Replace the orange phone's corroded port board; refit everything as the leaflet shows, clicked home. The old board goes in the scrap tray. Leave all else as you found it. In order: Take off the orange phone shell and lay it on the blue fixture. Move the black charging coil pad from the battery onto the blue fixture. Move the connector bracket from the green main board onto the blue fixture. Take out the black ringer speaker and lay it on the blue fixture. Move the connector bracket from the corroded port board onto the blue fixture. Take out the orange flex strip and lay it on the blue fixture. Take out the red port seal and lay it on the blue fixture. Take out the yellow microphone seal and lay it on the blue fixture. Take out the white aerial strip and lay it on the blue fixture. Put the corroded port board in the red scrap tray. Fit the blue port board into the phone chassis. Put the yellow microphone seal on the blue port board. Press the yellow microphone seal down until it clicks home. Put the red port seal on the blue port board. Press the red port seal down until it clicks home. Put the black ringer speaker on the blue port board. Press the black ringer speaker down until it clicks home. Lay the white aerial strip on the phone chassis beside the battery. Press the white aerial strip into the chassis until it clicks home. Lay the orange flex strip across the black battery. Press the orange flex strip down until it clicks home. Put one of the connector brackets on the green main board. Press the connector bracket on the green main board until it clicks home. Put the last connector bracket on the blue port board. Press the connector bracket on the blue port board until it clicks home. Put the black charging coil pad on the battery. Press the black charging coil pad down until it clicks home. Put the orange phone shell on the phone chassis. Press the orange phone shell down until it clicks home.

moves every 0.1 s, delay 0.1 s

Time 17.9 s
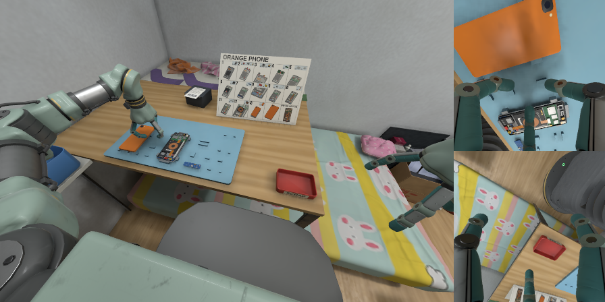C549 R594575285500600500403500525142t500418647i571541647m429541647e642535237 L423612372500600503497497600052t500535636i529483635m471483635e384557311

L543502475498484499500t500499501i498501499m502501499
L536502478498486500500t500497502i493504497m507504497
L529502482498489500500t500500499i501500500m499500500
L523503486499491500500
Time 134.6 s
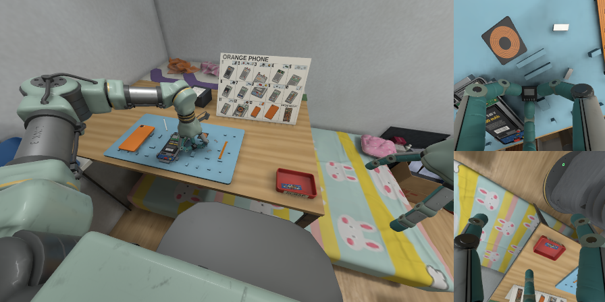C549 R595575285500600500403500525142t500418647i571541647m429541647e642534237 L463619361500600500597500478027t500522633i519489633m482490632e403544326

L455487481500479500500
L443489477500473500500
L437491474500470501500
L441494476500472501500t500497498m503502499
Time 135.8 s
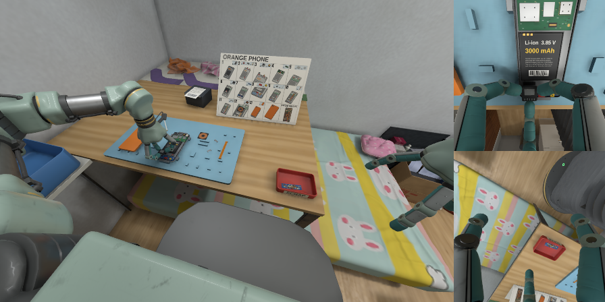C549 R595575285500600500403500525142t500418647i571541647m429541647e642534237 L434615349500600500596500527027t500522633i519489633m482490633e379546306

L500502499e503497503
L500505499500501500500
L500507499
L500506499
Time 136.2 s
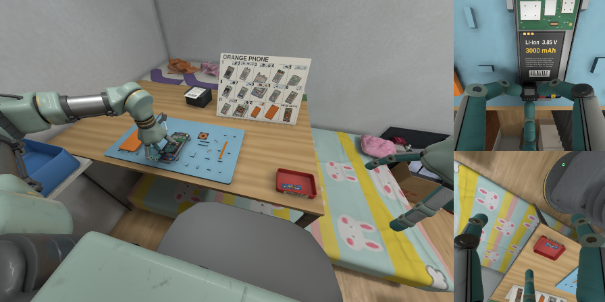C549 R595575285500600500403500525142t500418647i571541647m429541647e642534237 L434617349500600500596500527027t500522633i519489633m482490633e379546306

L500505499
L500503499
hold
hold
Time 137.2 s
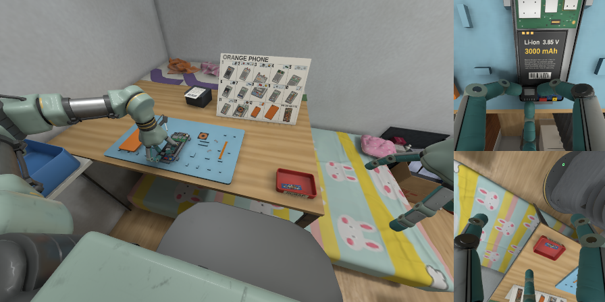C549 R595575285500600500403500525142t500418647i571541647m429541647e642535237 L434618349500600500596500526027t500523632i519489633m482490632e379546306

Lt500503500i503498500m497498500
Lm496498500
L500499499i501499500m497498500
hold
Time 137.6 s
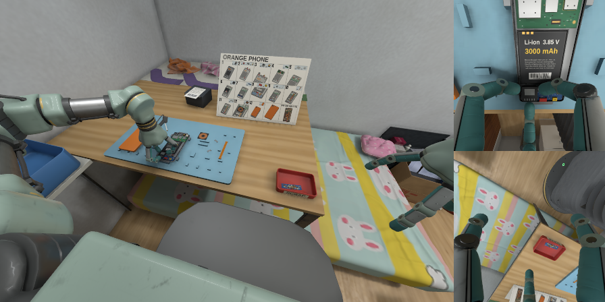C549 R595575285500600500403500525142t500418647i571541647m429541647e642535237 L434618349500600500596500526034t500525632i522488633m479488632e379546306

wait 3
L500497499
L500496499
L500493499
L500491499
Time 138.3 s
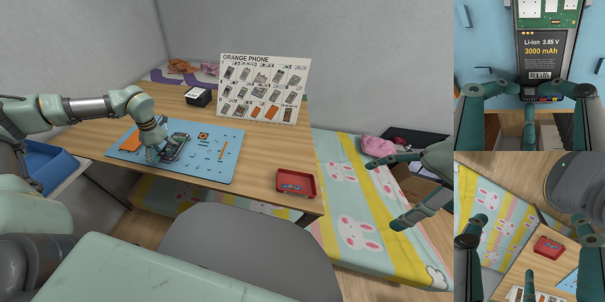C549 R595575285500600500403500525142t500418647i571541647m429541647e642535237 L434618349500600500596500526034t500525632i522488633m478488632e379546306

L500492499
L500494499
hold
hold
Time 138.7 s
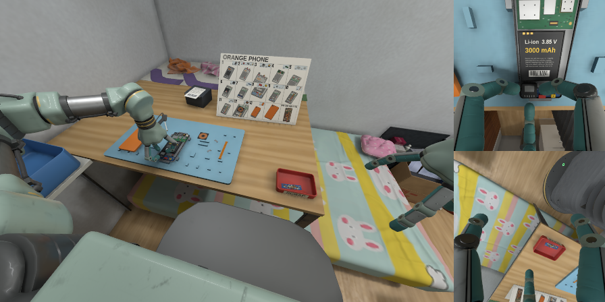C549 R595575285500600500403500525142t500418647i571541647m429541647e642535237 L434616349500600500596500526034t500525632i522488633m478488632e379545306

hold
Lt500495500i496502500m503502500
Lt500487500i490506500m510506500
Li490506500m510506500
Lt500500499i498501499m501501499
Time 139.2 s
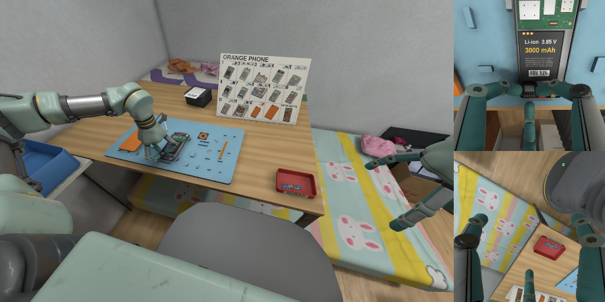C549 R595575285500600500403500525142t500418647i571541647m429541647e642535237 L434616349500600500596500526014t500514632i514492633m486492633e379545306

Lt500499498i495502497m504502497
Lt500502500i499500500m501500500
Lt500497499i495503498m505503498
L500499499t500496498i494504497m507504497
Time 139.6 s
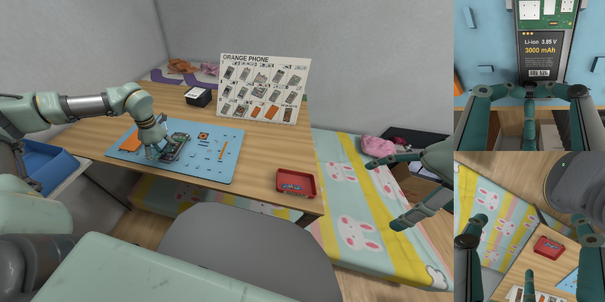C549 R595575285500600500403500525142t500418647i571541647m429541647e642535237 L434616349500600500596500526012t500515631i511493631m488493631e379545306

Lt500494497i492505495m508505495
Lt500501502i502499502m498499502
Lt500500501i500500501m500499501
Lt500501503i503498504m497497504
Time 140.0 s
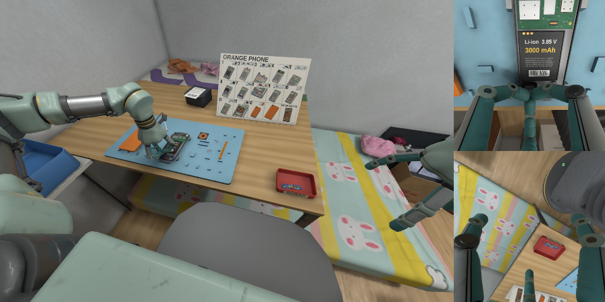C549 R595575285500600500403500525142t500418647i571541647m429541647e642535237 L434616349500600500596500526007t500513632i509495632m490494631e379545306

Lt500499500i499500500m501500500
L500500499t500497499i496502498m504503498
Lt500500501i501499501m499500501
Lt500500501m498499502
L500500500
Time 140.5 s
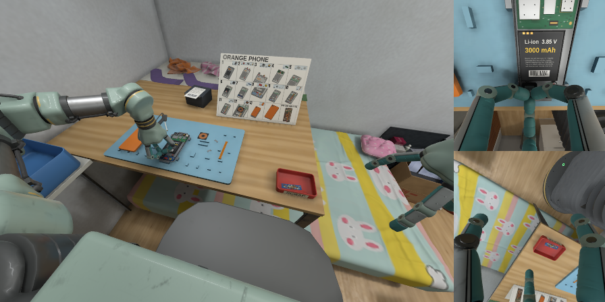C549 R595575285500600500403500525142t500418647i571541647m429541647e642535237 L434616349500600500596500526007t500512632i509494632m490495632e379546306

L500500500i502499501
L500501499
hold
L500500499
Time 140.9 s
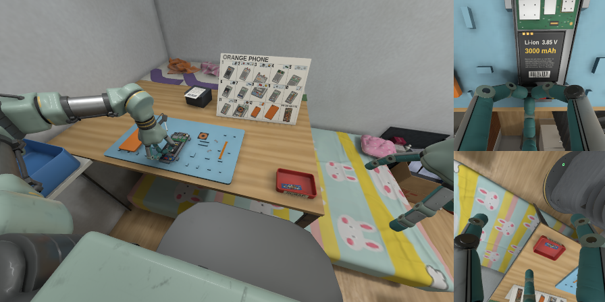C549 R595575285500600500403500525142t500418647i571541647m429541647e642535237 L434617349500600500597500526008t500512632i511494633m490494633e379546306

L500502499
L500503499
L500505499
L500506499
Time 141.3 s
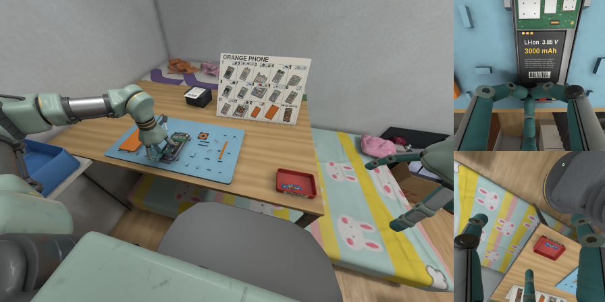C549 R595575285500600500403500525142t500418647i571541647m429541647e642535237 L434618349500600500597500526008t500512632i510494632m490494632e379546306

L500508499
L499509499
L499509499t500501501
hold
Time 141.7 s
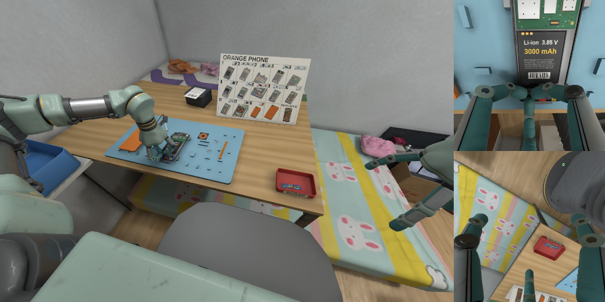C549 R595575285500600500403500525142t500418647i571541647m429541647e642535238 L434618350500600500596500526008t500512631i510493631m489494631e379546307

L499504499
L499501499t500502502i501501502
L499496499t500500501i499501500m501501500
L499492499t500497498i496503497m505503497
L500492499t500494497i493505495m508504495
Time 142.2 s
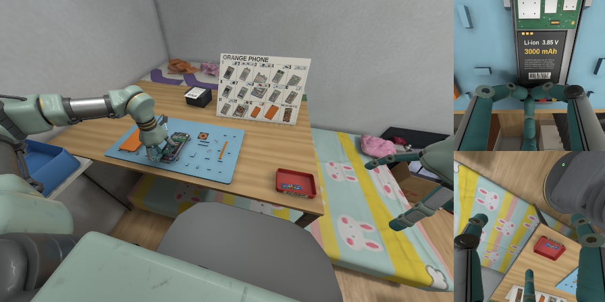C549 R595575286500600500403500525142t500418647i571541647m429541647e642535238 L433618350500600500597500526006t500511632i509494631m491494631e379546307

L500492498t500501501i501499501m499499501
Li503498503
hold
hold
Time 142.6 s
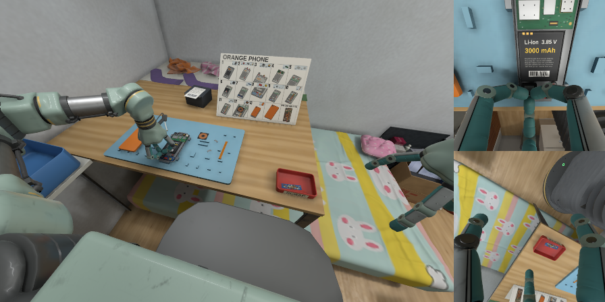C549 R595575285500600500403500525142t500418647i571541647m429541647e642534237 L434616349500600500596500526007t500512632i510494632m490494632e379546306

hold
L500497502500499500500t500502500i502499500m498499500
L499496505500497500500
L498494510500495500500t500502500
L497495517500492500500
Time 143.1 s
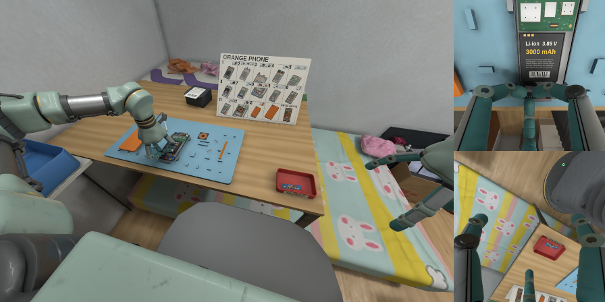C549 R595575285500600500403500525142t500418647i571541647m429541647e642535237 L433615351500600500596500529012t500514633i512493632m488493632e380545306

L495495528500487500500
L493496539500481500500
L491497553501475500500
L490498563501470501500
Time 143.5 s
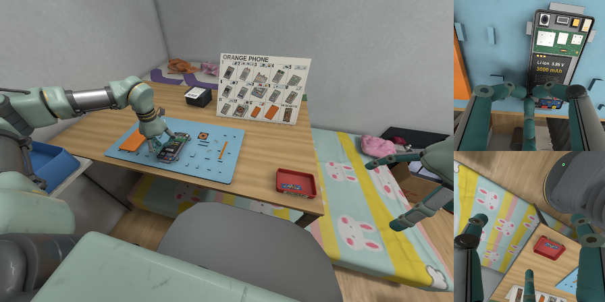C549 R595575285500600500403500525142t500418647i571541647m429541647e642535237 L431615363501600499588500547012t500514633i512493632m488493632e383545310

L488500569501468501500
L488501568501468501500
L490502560501472500500
L492502548501477500500
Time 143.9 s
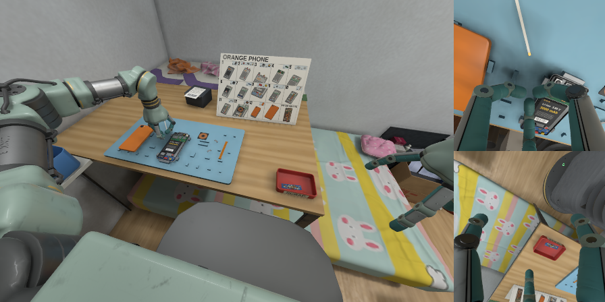C549 R595575285500600500403500525142t500418647i571541647m429541647e642535237 L428615383500600499569500572012t500514633i512493632m488493632e394546320

L494503534501483500500
L495504523501488501500
L497503513
hold
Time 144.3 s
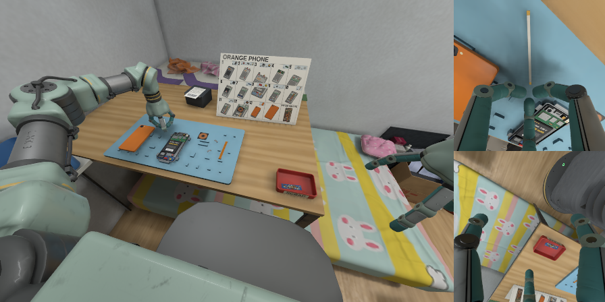C549 R594575285500600500403500525142t500418647i571541647m429541647e642534237 L426617390500600499560501580012t500514633i512493632m488493632e401547325

hold
hold
hold
L500504499
L500509499
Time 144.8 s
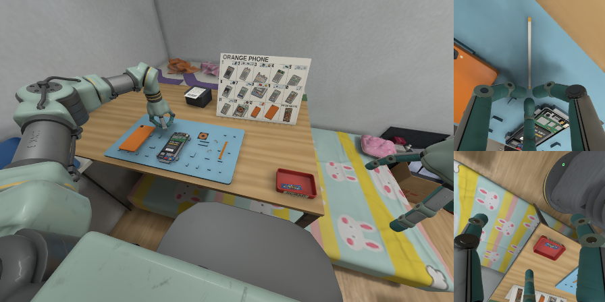C549 R595575285500600500403500525142t500418647i571541647m429541647e642534237 L426617391499600500559500580012t500514633i512493632m488493632e401548325

L500512499
L500511499
L500508499
L500505499
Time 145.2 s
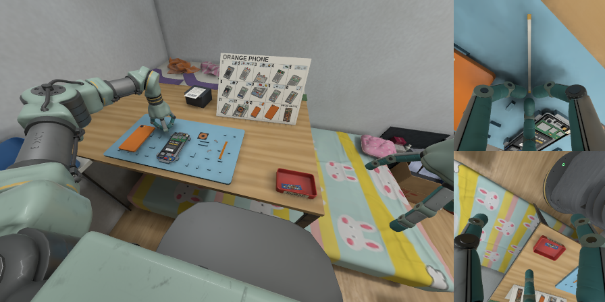C549 R595575285500600500403500525142t500418647i571541647m429541647e642535237 L426621391499600500559500580012t500514633i512493632m488493632e402550325

hold
hold
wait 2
Lt500495500i496502500m504502500
hold
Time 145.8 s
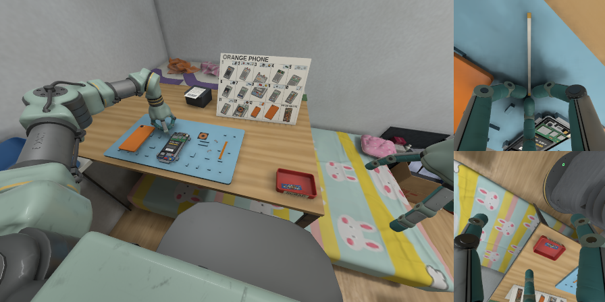C549 R595575285500600500403500525142t500418647i571541647m429541647e642534237 L426622391499600500559500580012t500514633i512493632m488493632e402550325

Lt500495500i496502500m504502500
Lt500495500i496503500m504503500
Lt500500499i500501500
Lt500501499m504503500
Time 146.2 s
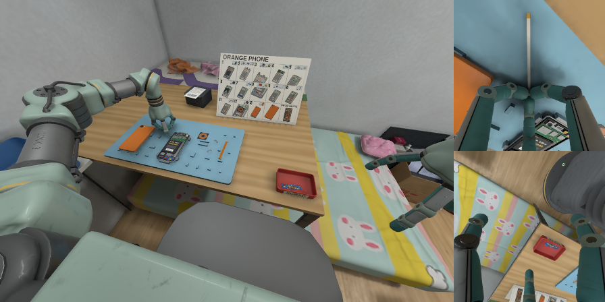C549 R595575285500600500403500525142t500418647i571541647m429541647e642534237 L426622391499600500559500580002t500508633i508495633m493495633e402550325

Lt500498499i497502498m502501499
L500499499t500496499i496502498m502501498
hold
hold
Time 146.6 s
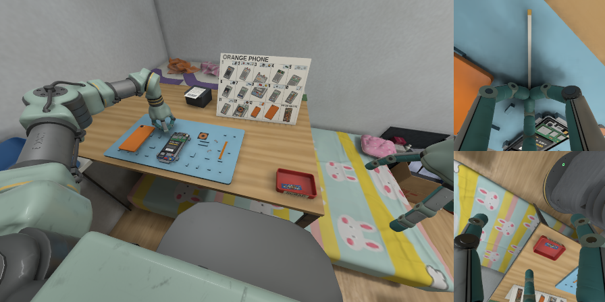C549 R595575285500600500403500525142t500418647i571541647m429541647e642534237 L426622391499600500559500580000t500508633i508495633m494496632e402550325

L500497499
L500495499
L500491498
L501489496500501500500
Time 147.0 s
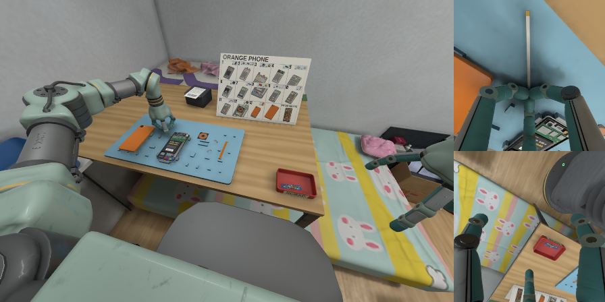C549 R594575285500600500403500525142t500418647i571541647m429541647e642534237 L426621391499600500559500580000t500508633i508495633m494496632e402550325

L504487488500504500500
L508487479500508500500
L515487464500515500500
L521488449500521499500
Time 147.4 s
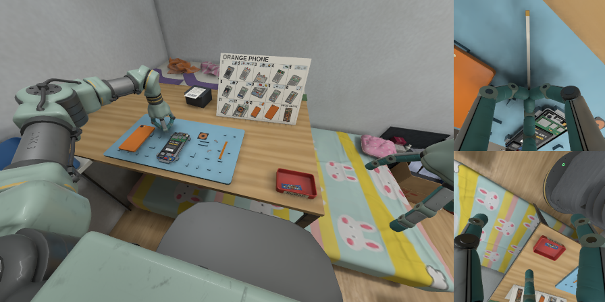C549 R595575285500600500403500525142t500418647i571541647m429541647e642534237 L428618387499600500563500578000t500508633i508495633m494496632e398547323

L527489436500526499500
L530491428500529499500
L531493424500531500500
L531495425499531500500
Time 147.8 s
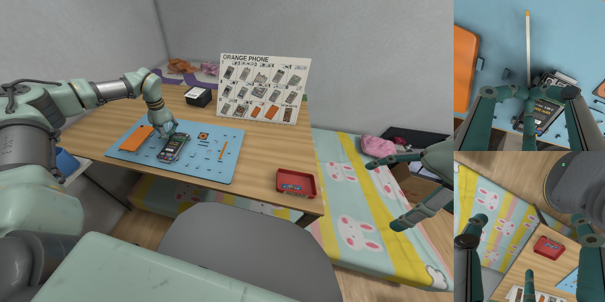C549 R595575285500600500403500525142t500418647i571541647m429541647e642535237 L437615367500600501583500556000t500508633i508495633m494496632e389545316

L527497433499527500500
L522499445499522500500
L516500459499517500500
L511501471499512500500
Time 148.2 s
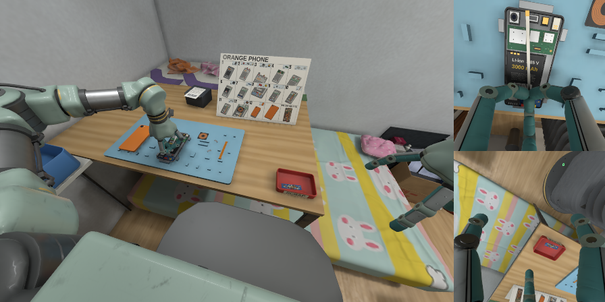C549 R595575285500600500403500525142t500418647i571541647m429541647e642535237 L444615351500600501594500535000t500508633i508495633m494496632e385545312

L507501482
hold
hold
L500499498
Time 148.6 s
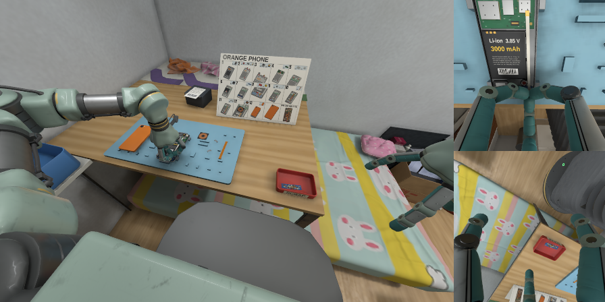C549 R595575285500600500403500525142t500418647i571541647m429541647e642535237 L446615345499600500596501527000t500508633i508495633m494496632e385545312

hold
Li497503497
hold
hold
L500502499501501503500
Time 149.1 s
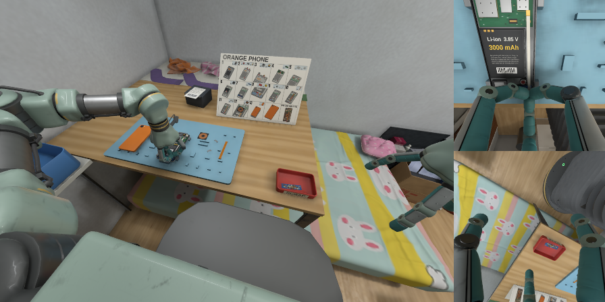C549 R595575285500600500403500525142t500418647i571541647m429541647e642535237 L446615345500600500596500527000t500508633i508495633m494496632e385545312

L501505499502501506500e510495509
L501507499502502507500
L501507499502501506500
L500505499
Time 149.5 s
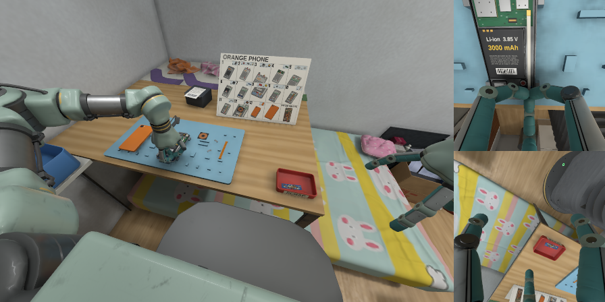C549 R595575285500600500403500525142t500418647i571541647m429541647e642535237 L446617345494600502596505526000t500508633i508495633m494496632e387544314

L500504499501500503500
hold
hold
hold
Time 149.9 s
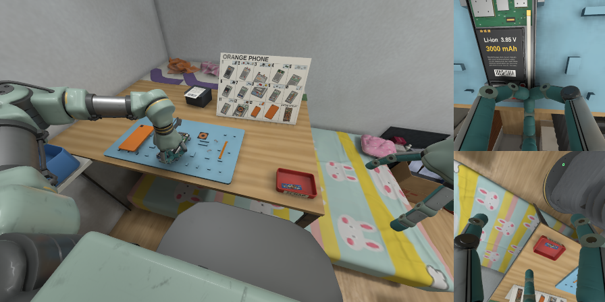C549 R594575285500600500403500525142t500418647i571541647m429541647e642534237 L446618345491600502596508526000t500508633i508495633m494496632e388544315

hold
hold
hold
L499500499
hold
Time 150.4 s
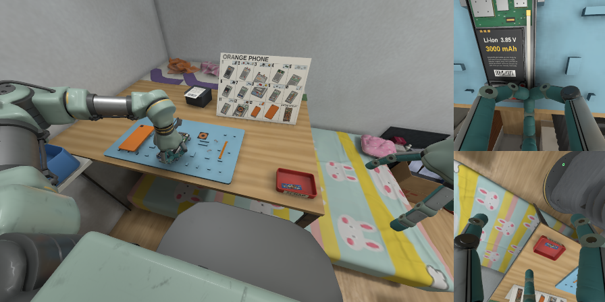C549 R595575285500600500403500525142t500418647i571541647m429541647e642534237 L446618345491600502596508526000t500508633i508495633m494496632e388544315

hold
Lt500499499i498502498m501501499
Lt500500501i499500500m501500500
Lt500502500i501499500m499499500
Lt500503500i503498500m497498500
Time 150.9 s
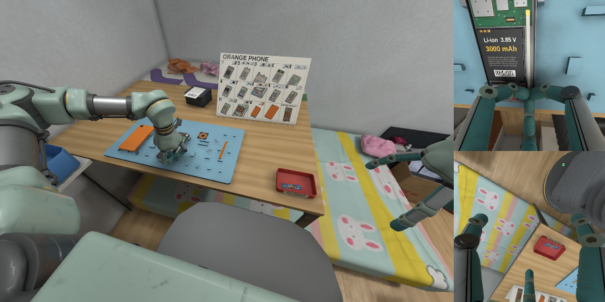C549 R595575285500600500403500525142t500418647i571541647m429541647e642534237 L446618345491600502596508526002t500508633i508495633m493496633e388544315

L499500499t500505500i504498500m496498500
Lt500506500i504498500m495497500
Lt500506501m495497500
Lt500505501
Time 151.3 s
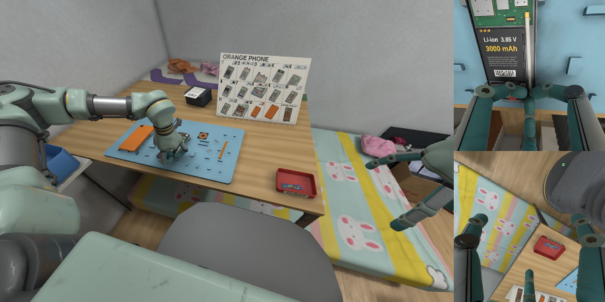C549 R595575285500600500403500525142t500418647i571541647m429541647e642534237 L446618345491600502596508526012t500514632i512493633m488493632e388544315

Lm497498501
Lm498498501
hold
L500497499
L500496499500500499500t500499500i498501498m502500499
L500494499499500497500i497502498m503501499
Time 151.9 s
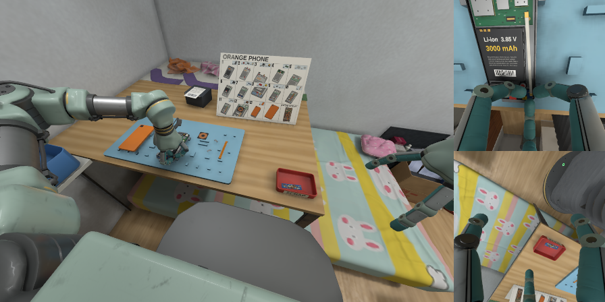C549 R595575285500600500403500525142t500418647i571541647m429541647e642534237 L446618345491600502596508526015t500516632i512493633m486492632e388544315

L499493499499500495500t500498499
L499492500498500493500m502501499
L499493500499500493500t500500501i502499502m500500501
L499495500499500494500t500500501
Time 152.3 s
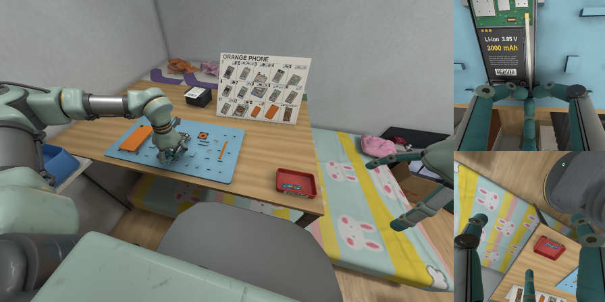C549 R594575285500600500403500525142t500418647i571541647m429541647e642534237 L446616345497600501597503526010t500514632i510494631m488493631e386544313

hold
hold
hold
Li501500500
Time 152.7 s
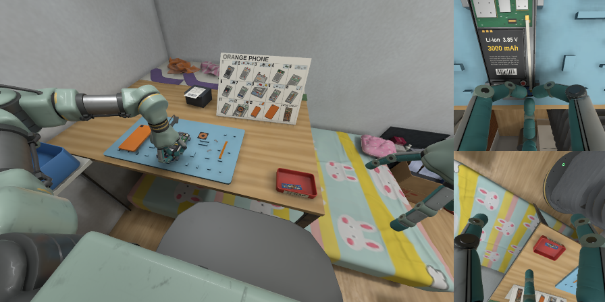C549 R595575285500600500403500525142t500418647i571541647m429541647e642534237 L446616345500600500597500526012t500514633i512493633m488493633e385545312

hold
L500499500t500495500i495503500m504503500
L501498503
L502498507t500495500m504503500
L504499512t500495500i495503499m505502500
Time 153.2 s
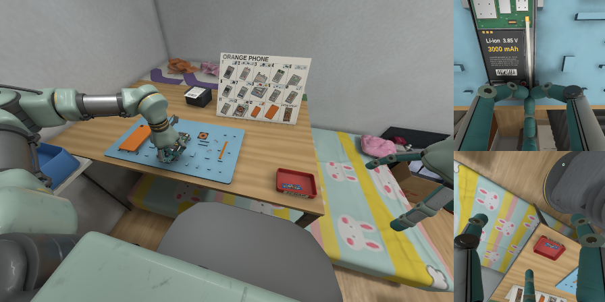C549 R595575285500600500403500525142t500418647i571541647m429541647e642534237 L446616346500600500597500526003t500510633i508496633m491495633e385545312

L505500518t500495500i496502499m505502500
L506501523t500499499i498501499m501500499
L506502525t500497498i495503497m504502497
L506502522m504503497
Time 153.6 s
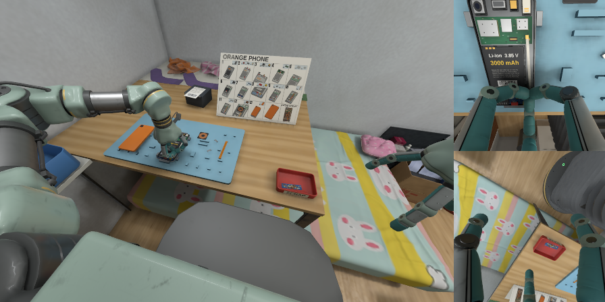C549 R595575285500600500403500525142t500418647i571541647m429541647e642534237 L448616353500600500597500526000t500508633i506496633m493496633e388544315

L505502517
L504502512
L502503508
L501504504
